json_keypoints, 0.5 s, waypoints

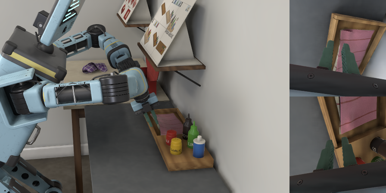R 569 -96 84, 39 1 -92, 92 1 39, 17. L 566 126 84, 39 1 -92, 92 0 39, 17. Base. Camera 259 -1633 798, 16 92 -35, 99 -17 1
{"right": {"points": [522.8, -96.6, 194.5, 552.3, -95.7, 76.7, 586.3, -95.5, 91.0]}, "left": {"points": [519.1, 125.3, 194.1, 583.3, 126.2, 91.0, 549.0, 126.4, 76.4]}, "base": [0.0, 0.0, 0.000]}

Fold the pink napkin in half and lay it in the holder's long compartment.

{"right": {"points": [482.9, -98.4, 221.9, 505.9, -97.9, 102.7, 540.6, -97.6, 115.1]}, "left": {"points": [479.3, 123.2, 221.5, 537.7, 124.1, 115.1, 502.5, 124.2, 102.3]}, "base": [0.4, -0.1, 0.000]}
